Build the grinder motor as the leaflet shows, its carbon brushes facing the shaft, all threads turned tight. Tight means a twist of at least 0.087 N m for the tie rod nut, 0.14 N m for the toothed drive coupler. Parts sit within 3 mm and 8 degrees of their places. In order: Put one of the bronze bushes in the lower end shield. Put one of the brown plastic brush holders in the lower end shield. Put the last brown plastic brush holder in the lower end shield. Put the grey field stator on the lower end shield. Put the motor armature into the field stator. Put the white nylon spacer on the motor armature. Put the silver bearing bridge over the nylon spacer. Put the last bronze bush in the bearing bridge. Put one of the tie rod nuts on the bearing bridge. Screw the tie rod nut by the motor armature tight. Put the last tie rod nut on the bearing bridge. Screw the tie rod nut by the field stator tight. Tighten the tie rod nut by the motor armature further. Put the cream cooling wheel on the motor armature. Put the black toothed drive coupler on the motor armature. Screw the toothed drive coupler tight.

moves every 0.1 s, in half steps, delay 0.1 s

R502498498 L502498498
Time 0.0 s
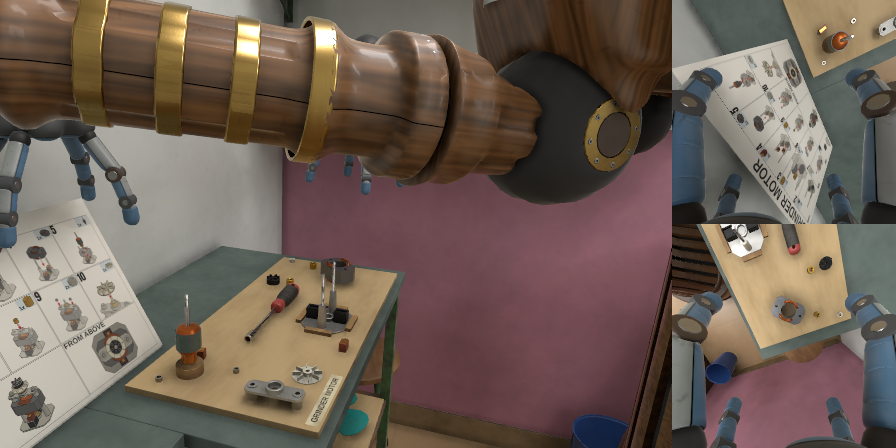C516 R514548532496600499485500599196t500390679i609500679m500609679r391500679e611518557 L400543417497600503600503504195t500610679i610500679m500390679r390500679e440490319

R502492500 L502492498
R502478500e496482500 L502478500e497484508
R504464498e496466500 L504462500e497466508
R504454498e496458500 L504454498e497458508
R504456498e494460500 L504456498e497462508
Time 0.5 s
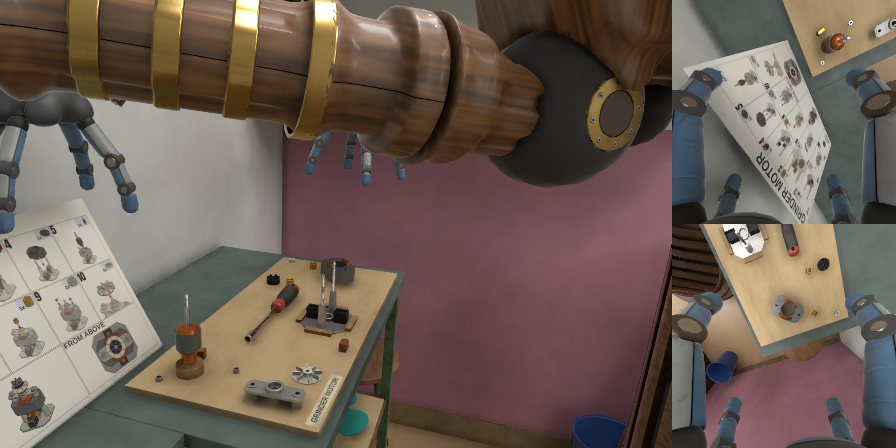C516 R515541532496600499485500599196t500390679i609500679m500609679r391500679e610511557 L400536417497600503600503504195t500610679i610500679m500390679r390500679e440484319

R502464498e496464500 L502464500e497466508
R500482500e496480498 L502482500e497482508
hold
hold
hold
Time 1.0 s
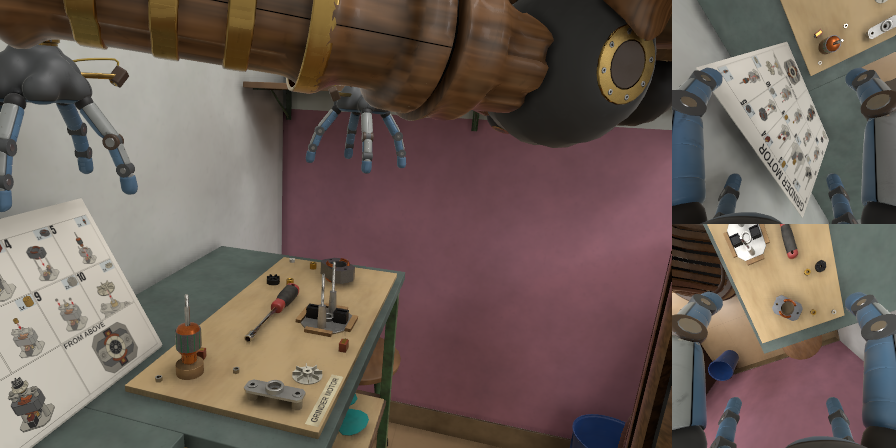C516 R514536532496600499485501599196t500390679i609500679m500609679r391500679e611506557 L400532417497600503600503504195t500610679i610500679m500390679r390500679e440479319

hold
R504498498
hold
hold
hold
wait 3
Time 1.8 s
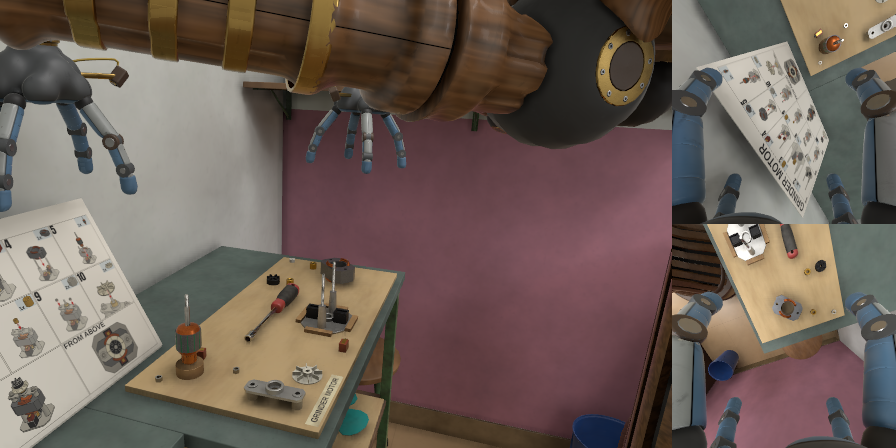C516 R514536532496600499485500599196t500390679i609500679m500609679r391500679e611506557 L400532417497600503600503504195t500610679i610500679m500390679r390500679e440479319

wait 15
R502500498e498498498 Le497498508
Re496496498
L502500498
Re498496498 Le498496506
R502498500
Re500492498 Le498490506
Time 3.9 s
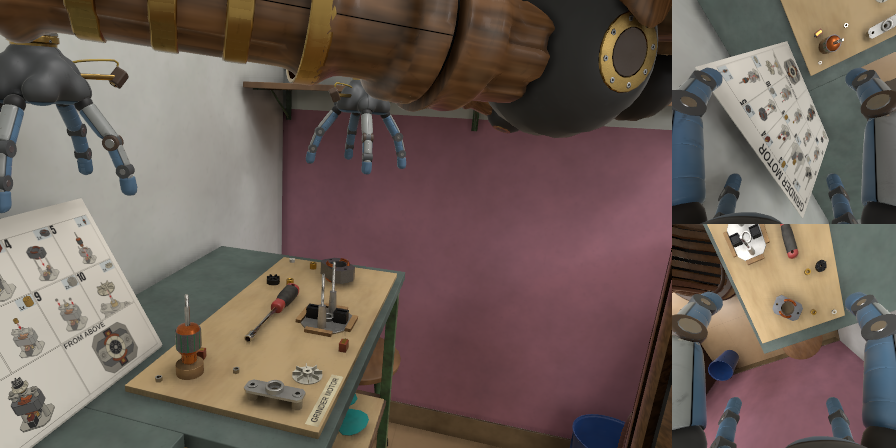C516 R514536532496600499485500599196t500390679i609500679m500609679r391500679e611505557 L400532417497600503600503504195t500610679i610500679m500390679r390500679e440477318

Re500492498 Le498492506
Re500490496 Le498490506
Re500492496 Le498492506
Re500490496 Le498490506
Re502490496 Le498490506
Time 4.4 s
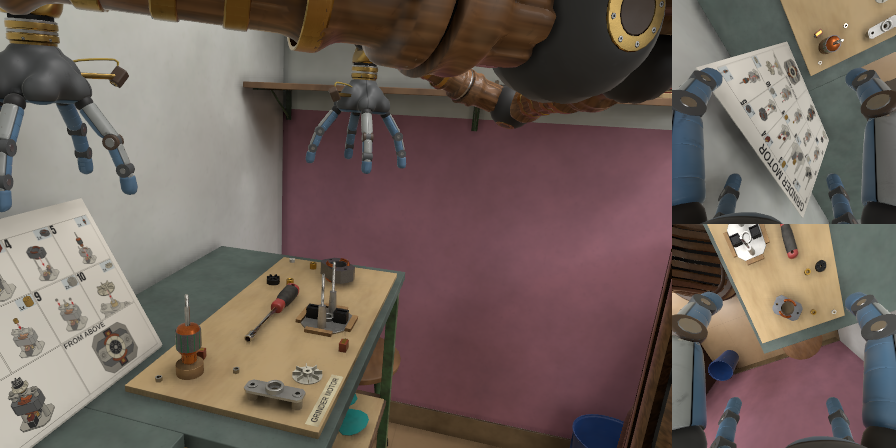C516 R514536532496600499485500599196t500390679i609500679m500609679r391500679e613502556 L400532417497600503600503504195t500610679i610500679m500390679r390500679e440474318

Re502486496 Le498488506
Re502486496 Le498486506
Re502486496 Le498486506
Re502486494 Le498486506
Re502484494 L504500500e498484506
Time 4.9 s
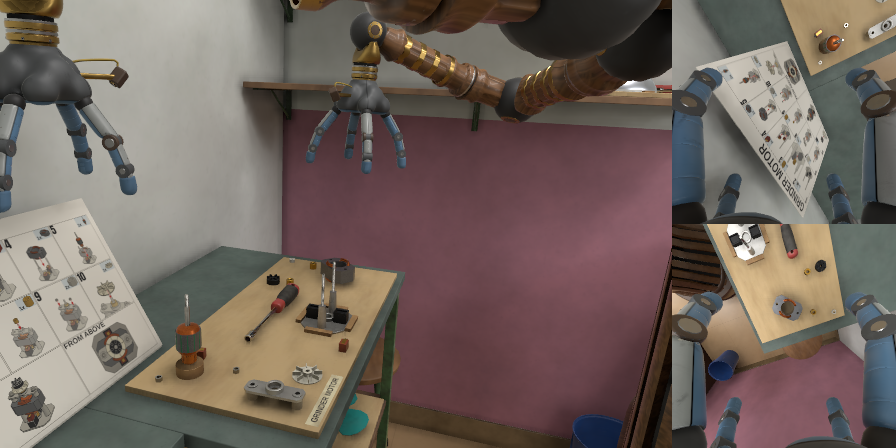C516 R514537532496600499485500599196t500390679i609500679m500609679r391500679e614498555 L400532417497600503600503504195t500610679i610500679m500390679r390500679e440470317

R502500498e502482494 Le498484506
Re502484494 Le498484506
Re502484494 Le500484506
Re502484494 Le500486506
Re503484492 Le500486506
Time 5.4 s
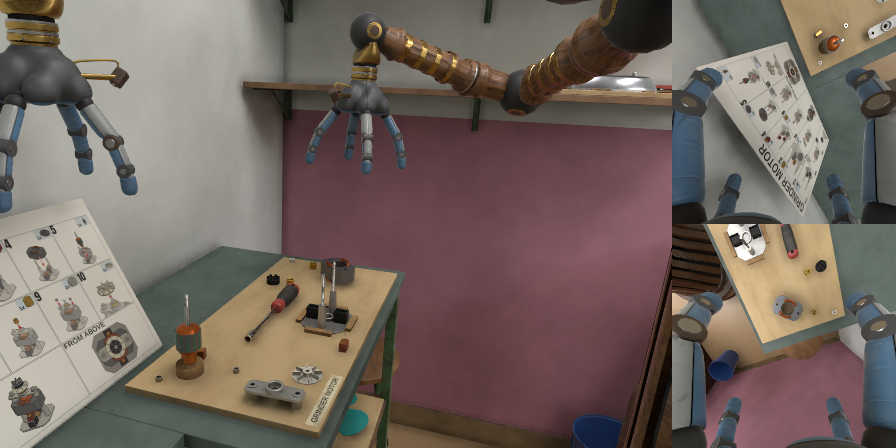C516 R514537532496600499485500599196t500390679i609500679m500609679r391500679e616493553 L400532418497600503600503504195t500610679i610500679m500390679r390500679e440465317

Re503482492 Le499482508
Re503480492 Le499482508
Re503480492 Le499482508
Re501480492 Le499482508
Re501480492 Le499482508
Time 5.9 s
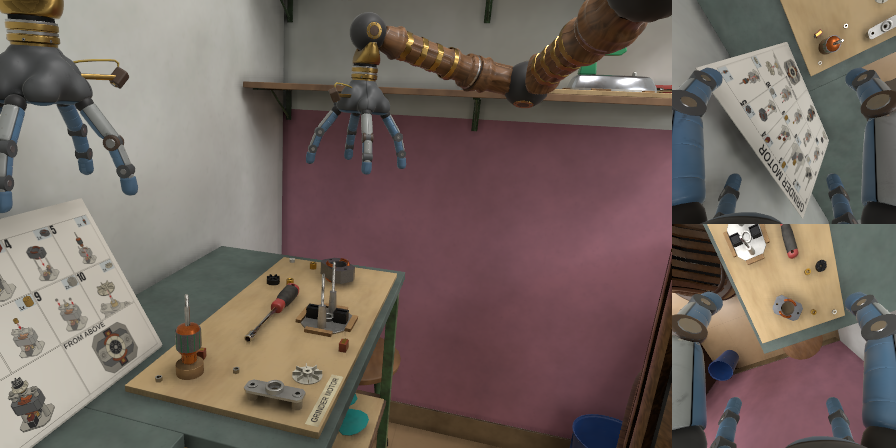C516 R514537532496600499485501599196t500390679i609500679m500609679r391500679e618488551 L400532418497600503600503504195t500610679i610500679m500390679r390500679e440459317

Re501480492 Le499484508
Re501480492 Le499484508
Re501480492 Le501484508
Re501478492 Le501482510
Re501478492 Le501482510
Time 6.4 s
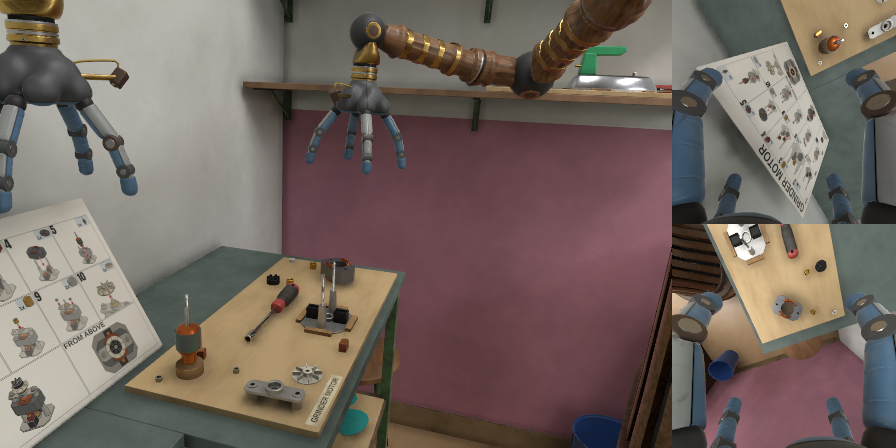C516 R514537532496600499485500599196t500390679i609500679m500609679r391500679e619482549 L400532418497600503600503504195t500610679i610500679m500390679r390500679e441454318

Re499478492 Le501482510
Re499478492 L504498498e501482510
Re499478492 Le501482510
Re499478492 Le501484512
Re499478492 Le501484512
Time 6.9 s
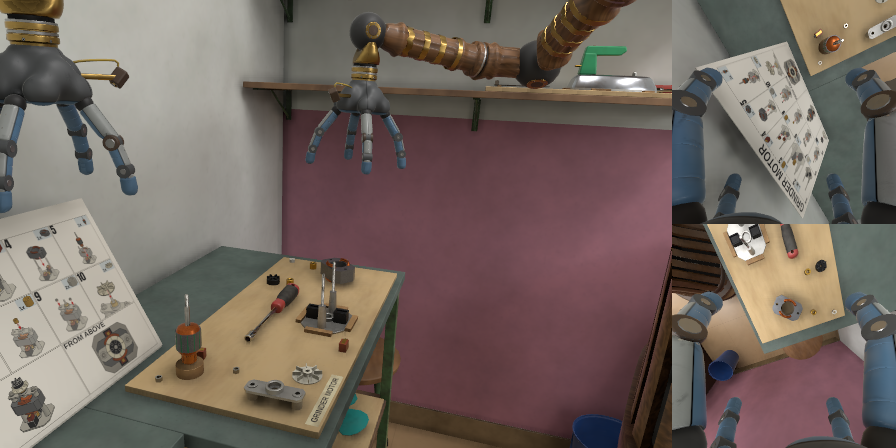C516 R514537532496600499485500599196t500390679i609500679m500609679r391500679e621476547 L400532417497600503600503504195t500610679i610500679m500390679r390500679e442449319

Re499478492 Le501484512
Re497478490 Le501482512
Re497476490 Le501482512
Re497476492 Le503482514
Re497476492 Le501482514
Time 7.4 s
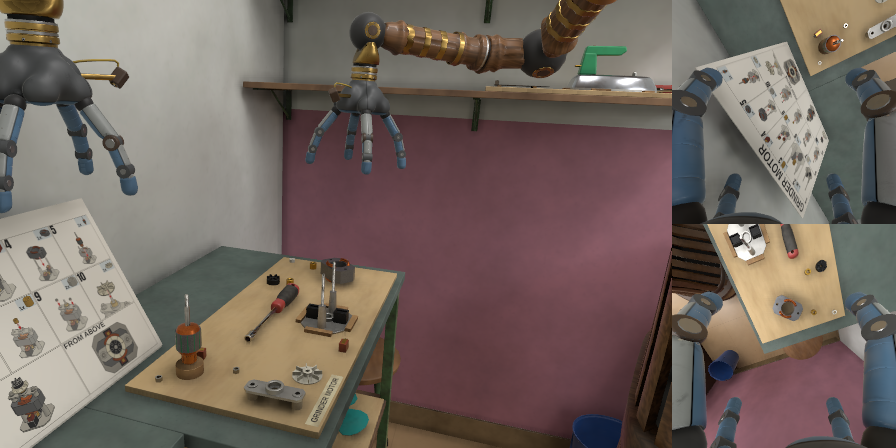C516 R514537532496600499485500599196t500390679i609500679m500609679r391500679e621470544 L400532417497600503600502504195t500610679i610500679m500390679r390500679e443444320

Re497476492 Le503482514
Re497476490 Le503482514
Re495474490 Le503482514
R504496498e495474492 L502496498e503482514
Re495478492 Le503484514
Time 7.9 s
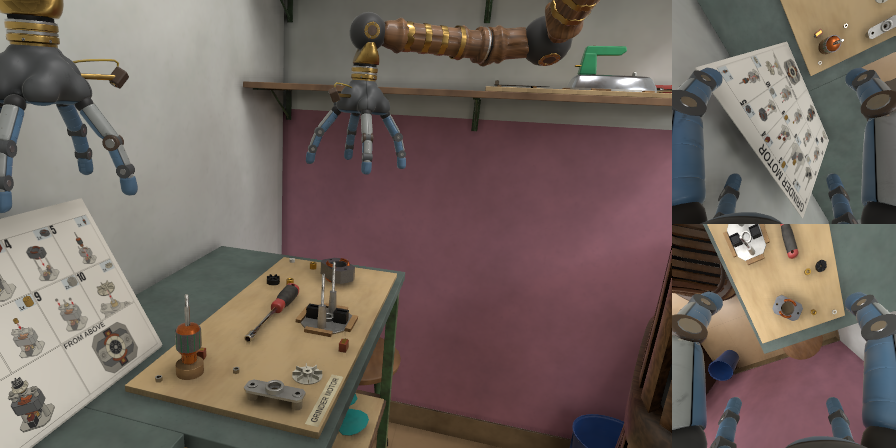C516 R514537532496600499485501599196t500390679i609500679m500609679r391500679e622463542 L400532417497600503600503504195t500610679i610500679m500390679r390500679e444438321

Re495480492 Le501486514
R502498500e492482493 Le501488514
Re492484495 Le501490514
Re492486495 Le501490514
Re492486495 Le501490512
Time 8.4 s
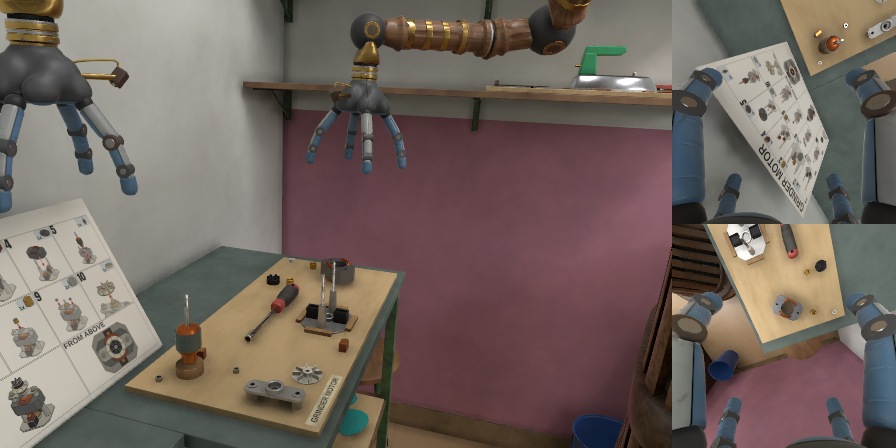C516 R514537532496600499485500599196t500390679i609500679m500609679r391500679e622459540 L400532417497600503600503504195t500610679i610500679m500390679r390500679e445435323

Re492488495 Le501492512
Re492488495 Le501492512
L504496500
Re492492497 Le499496512
hold
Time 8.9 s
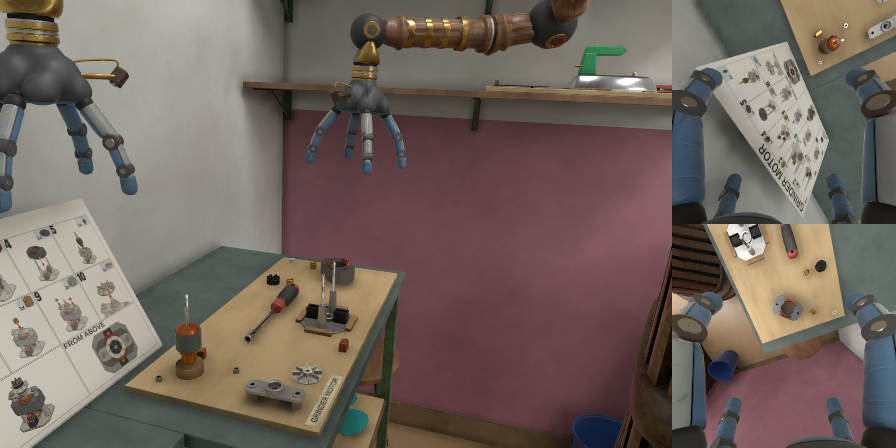C516 R514537532496600499485500599196t500390679i609500679m500609679r391500679e622456539 L401532418497600503600503504195t500610679i610500679m500390679r390500679e446433324

R502496500e492492497 Le499496512
hold
L502496498
hold
hold
